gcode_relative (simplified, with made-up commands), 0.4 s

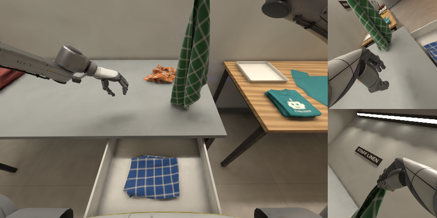R 645 -113 1342, 61 45 -66, 53 40 75, 0, tips 18 45 135, 25 56 135, 6 54 136, -11 51 131. L 614 234 942, 2 -7 -100, -31 95 -8, 39, tips 14 -23 134, 25 -78 135, 6 -78 135, -11 -79 131. Base. Head 0 49. Camera 134 0 1365, 66 0 -75, 0 -100 0

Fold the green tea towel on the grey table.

T1 G91 G1 X-0.8 Y-37.9 Z-34.6 A-1.3 B1.8 C0.0 S0.0
T2 G91 G1 X0.0 Y0.0 Z0.0 A0.0 B0.0 C0.0 S39.3
